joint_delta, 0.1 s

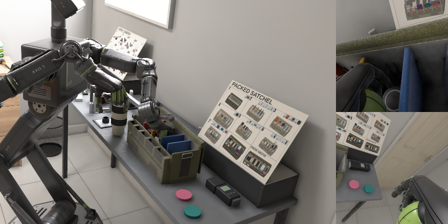R joints 70 85 -35 121 86 -78 27, 419 -352 368, 17 3 -98, 97 17 17, 45, tips 15 6 124, 15 87 125, 6 44 74, -10 40 66, -21 39 60. L joints 85 1 -107 74 61 -96 152, 541 19 73, 20 -10 -97, -32 -95 3, 32, tips 15 -15 124, 15 -78 125, 6 -45 63, -10 -42 56, -22 -42 51. Torso joints 430. Base. Camera 803 -1346 814, -18 91 -38, 96 25 12

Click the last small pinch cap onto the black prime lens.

R500495499497497498499501t500500500m500500499r500500499l500500500 L486495494485495512497485t501476495i503523495m500500500r500500500l501501501 B500500500
